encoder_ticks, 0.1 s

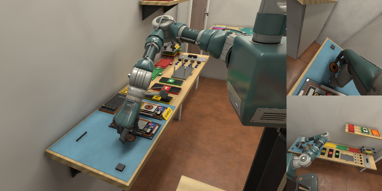R joints 98 41 -117 121 69 -32 22, 434 11 828, 2 0 -100, 39 92 1, 21, tips 17 22 107, 17 71 108, 6 44 64, -10 42 57, -22 41 52. Torso joints 616. Base. Camera 329 586 1325, 9 -87 -48, -100 -10 0
3166,2516,712,3419,2835,1680,2293,21,17,22,107,17,71,108,6,44,64,-10,42,57,-22,41,52,616,0,0,2048

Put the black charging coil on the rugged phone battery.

3210,2642,653,3456,2930,1705,2130,6,17,28,105,18,64,106,6,45,63,-11,43,56,-22,42,51,616,0,0,2048
